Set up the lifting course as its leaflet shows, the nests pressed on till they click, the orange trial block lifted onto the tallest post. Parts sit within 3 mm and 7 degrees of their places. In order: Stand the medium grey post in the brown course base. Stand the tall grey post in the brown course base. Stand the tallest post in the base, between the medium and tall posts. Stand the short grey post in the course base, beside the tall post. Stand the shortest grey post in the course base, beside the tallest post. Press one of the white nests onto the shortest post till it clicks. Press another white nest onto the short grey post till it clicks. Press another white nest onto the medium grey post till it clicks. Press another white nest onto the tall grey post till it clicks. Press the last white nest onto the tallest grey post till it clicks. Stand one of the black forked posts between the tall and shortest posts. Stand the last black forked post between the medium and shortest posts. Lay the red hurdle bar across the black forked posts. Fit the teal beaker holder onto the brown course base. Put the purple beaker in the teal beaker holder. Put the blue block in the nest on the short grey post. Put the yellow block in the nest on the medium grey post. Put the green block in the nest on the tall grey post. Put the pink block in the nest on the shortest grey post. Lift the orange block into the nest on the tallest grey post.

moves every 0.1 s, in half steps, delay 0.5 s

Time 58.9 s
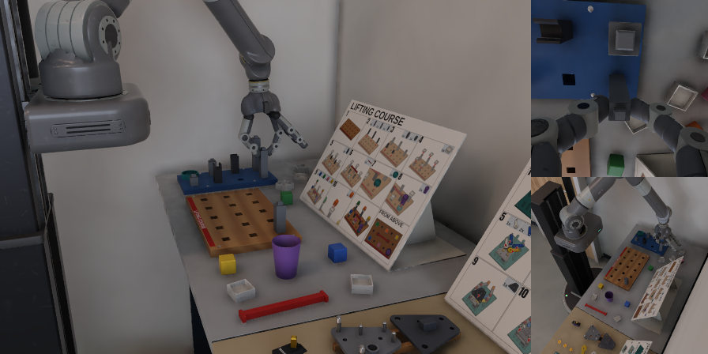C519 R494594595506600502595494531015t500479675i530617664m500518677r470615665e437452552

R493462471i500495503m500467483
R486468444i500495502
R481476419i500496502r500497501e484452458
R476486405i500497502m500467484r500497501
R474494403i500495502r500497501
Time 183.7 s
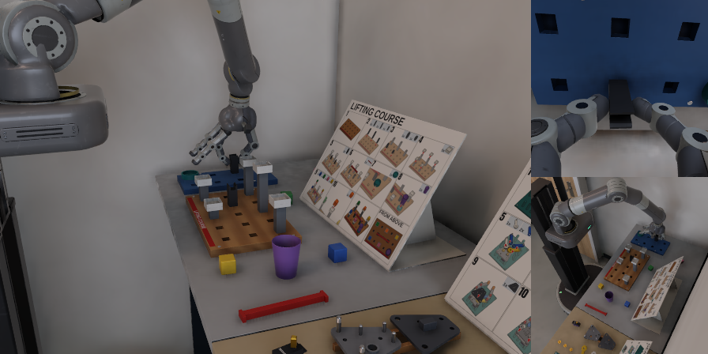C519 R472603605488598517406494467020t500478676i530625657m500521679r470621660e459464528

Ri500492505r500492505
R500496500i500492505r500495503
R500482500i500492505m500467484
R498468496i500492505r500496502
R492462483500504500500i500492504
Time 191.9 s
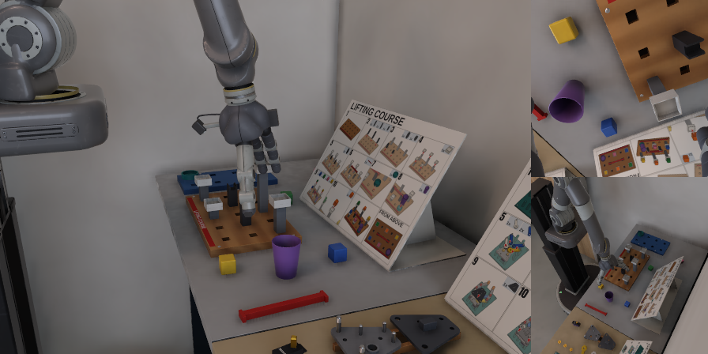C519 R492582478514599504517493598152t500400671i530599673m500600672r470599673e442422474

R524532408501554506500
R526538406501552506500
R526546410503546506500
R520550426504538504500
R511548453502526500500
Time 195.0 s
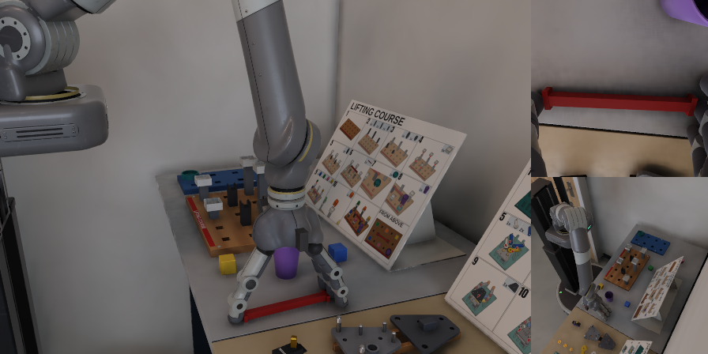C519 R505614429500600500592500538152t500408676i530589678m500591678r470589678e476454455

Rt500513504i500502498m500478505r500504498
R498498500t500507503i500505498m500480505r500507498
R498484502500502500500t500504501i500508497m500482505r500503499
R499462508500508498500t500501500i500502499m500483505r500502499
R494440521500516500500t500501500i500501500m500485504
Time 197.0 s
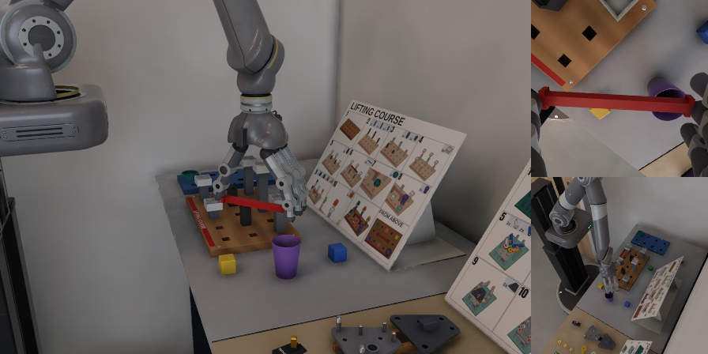C519 R492584476500600500586500449152t500406676i530580679m500585677r470583679e447431502

R471518599500536500500t500504502i500501500
R477528580502526500500m500493502e466534555
R490540541502512500500e498532536
R497538510t500505502
R502520496
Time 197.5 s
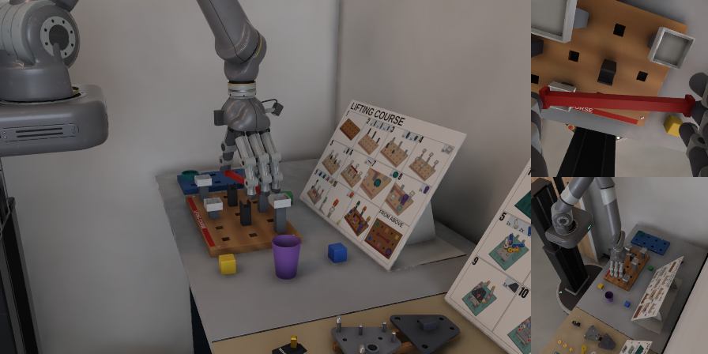C519 R484583505500600500550500413152t500407676i530579679m500586677r470582679e429434523

hold
hold
hold
R503504494510502501500
R503506488518502502500
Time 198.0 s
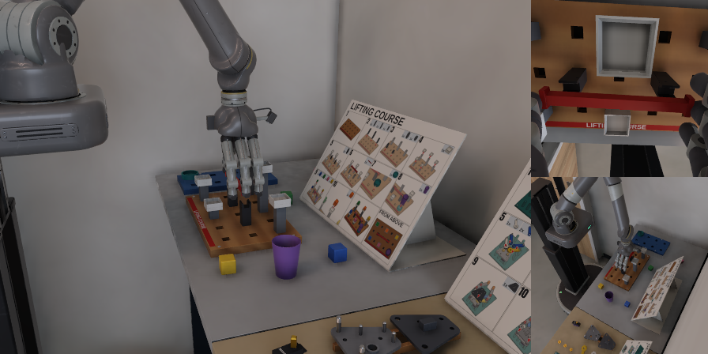C519 R479591522500600499532499405152t500406676i530580679m500585677r470582679e423442536

R505506489
R501506494504500500500
R498508502504500500500
R500508500506502501500
R502508496
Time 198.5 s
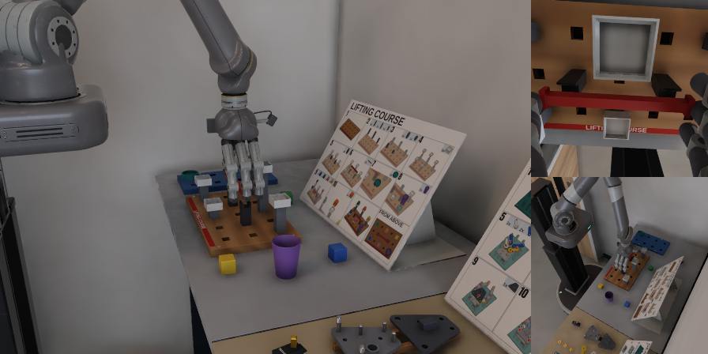C519 R479592522500600503531503405152t500406676i530580679m500585677r470582679e426441533

R500506500
R497504506
R497502506
R498504504498498500500
R500506502496498500500
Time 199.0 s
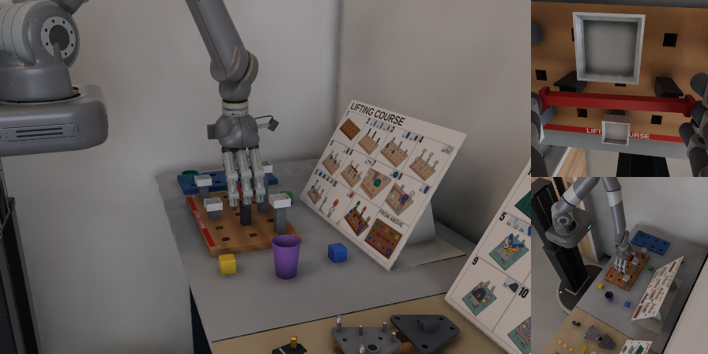C519 R479595521499599510531510405152t500407676i530580679m500585677r470582679e433440529

R500508502494500499500
R500508500492500497500
R500508498494500497500
R500508498
R500506498498500500500
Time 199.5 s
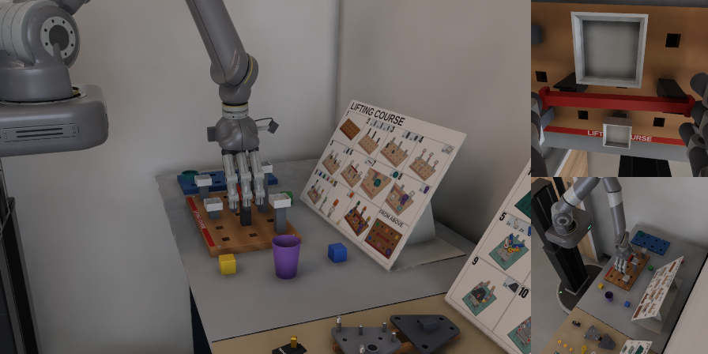C519 R479596521499599510531510405152t500407676i530580679m500585677r470582679e433441529

hold
hold
hold
R500500500
Rm500494502
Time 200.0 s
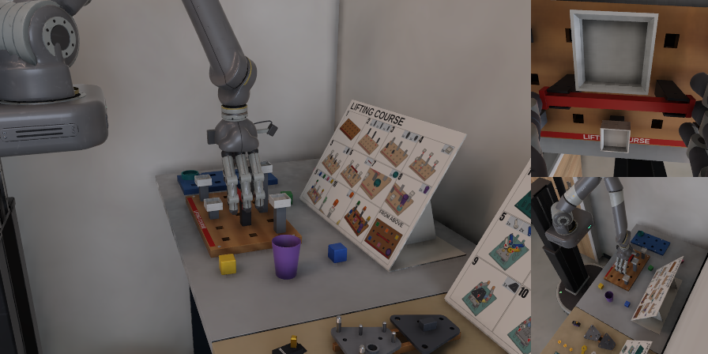C519 R479598521500600505531505405152t500407676i530580679m500586677r470582679e432444533

Rt500501501m500497501
R500502500t500499500m500501500
Rt500498499i500502500m500502500r500502500
R500498500t500497498i500504500m500504500r500504500
Rt500496497i500505500m500504500r500505500
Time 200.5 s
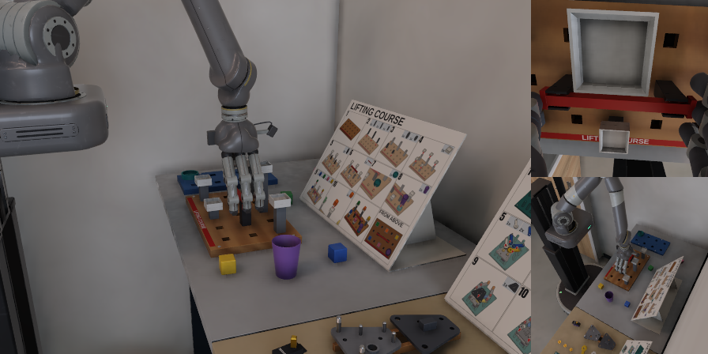C519 R479598521500600504531504405152t500407676i530580679m500585677r470582679e431444534

Rt500493495i500513496m500510496r500511496
Rt500496497m500508497r500510496
Rt500499499i500509496r500508496
Rm500502500
hold
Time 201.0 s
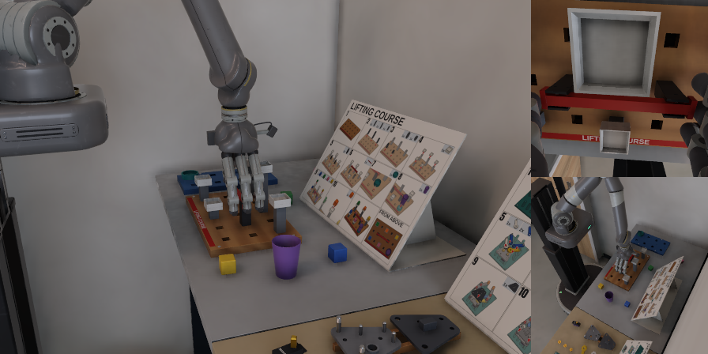C519 R479598521500600505531504405152t500405675i530582679m500588677r470584679e431444533

Rt500504502i500500501m500498501r500499501
R500488500t500514504i500491503m500489504r500490503
R498470500t500512503i500488503m500486503r500488503
R481460508500496500500t500504502i500489502m500490502
R457462522498488500500t500494500i500488501m500489501r500489501
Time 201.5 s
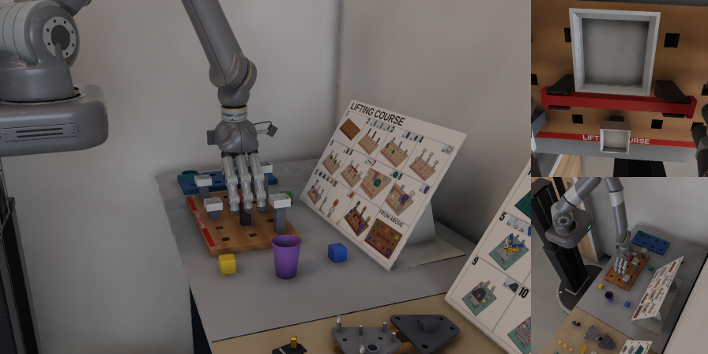C519 R479598521500600505531504405152t500401672i530596675m500598674r470596675e431444533

R439472540498482500500i500487500m500487500r500487500
R430480553498476500500t500504500i500488500m500487500r500488500
R429486561498470500500t500514501i500488500m500488500r500489500
R431490565498468500500i500488500m500488500r500488500
R436492568498468500500t500511500i500488500m500487500r500488500e438498511
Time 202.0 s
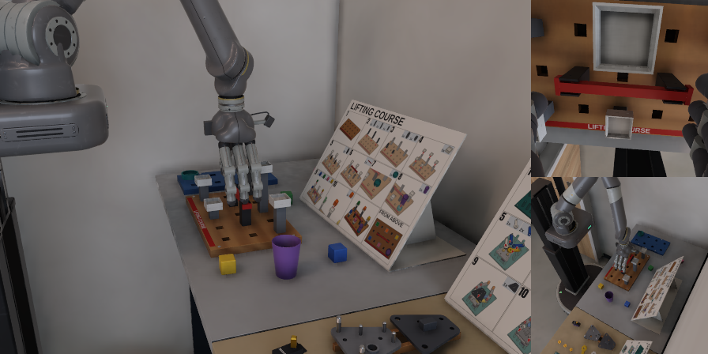C519 R476592523500600505533504406150t500411675i530584678m500584678r470584678e427440531

R444494570498466500500t500511499i500488500m500488500r500488500e442504514
R450498571498466502500t500512499i500488500m500488500r500488500
R456500572498468500500t500512499i500488500m500488500r500488500
R462500574500468500500t500512500i500489500m500489500r500488500
R464502577500466500500t500513500i500495500m500495500r500495500
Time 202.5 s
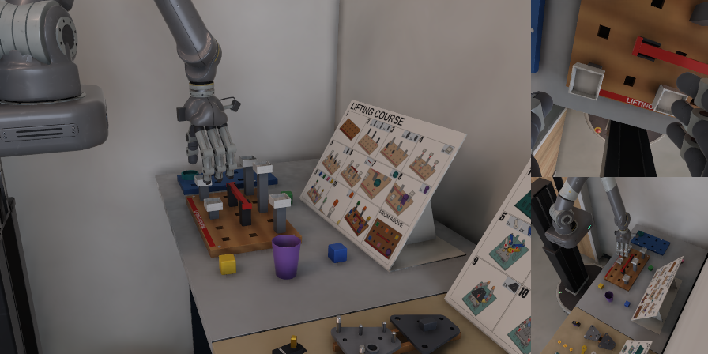C519 R457587538500600503557502418122t500418676i530564678m500564678r470564678e409433530

R469506579498466500500t500513500i500496500m500496500r500496500
R475508584498466500500t500513500
R478512588500468498500t500512500r500498500
R484516591500468498500t500501500
R488524589500470500500t500508499i500494499m500494499r500494499
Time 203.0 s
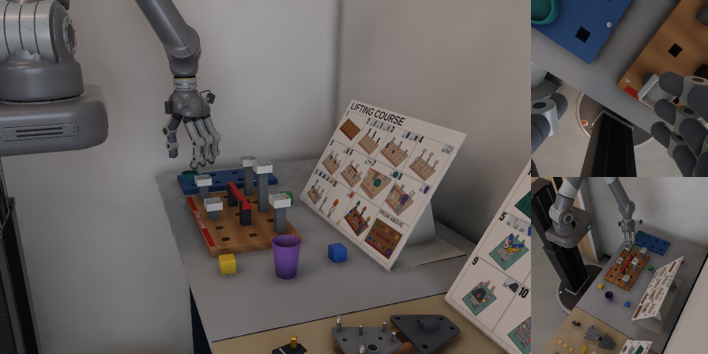C519 R445587558500600501580501440088t500435676i530546678m500546678r470546678e395435534

R495532584500476500500t500505500i500499500m500499500r500499500e498550540
R499536562502482500500i500501500m500501500e500546534
R502536536502488500500e507536525
R504524515502494498500e511520513
R504510504r500501500e506504505
